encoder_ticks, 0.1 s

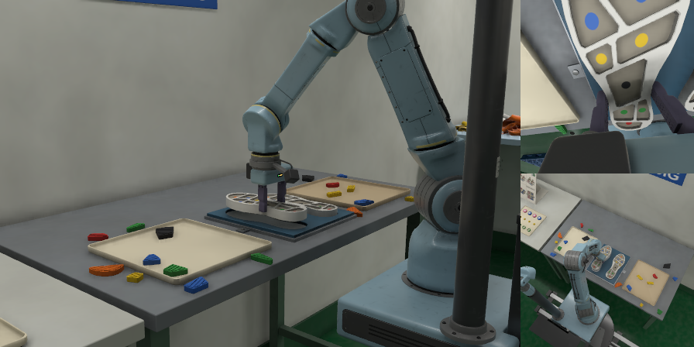R joints -43 19 -25 125 1 44 -2, 420 146 52, 1 0 -100, -1 -100 0, 54. Torso joints 388. Base. Camera -365 1087 382, 63 -75 -20, -76 -65 0
1562,2261,1767,3468,2059,2553,2027,54,388,0,0,2048

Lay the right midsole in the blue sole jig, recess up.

1564,2268,1770,3471,2067,2542,2026,46,388,0,0,2048
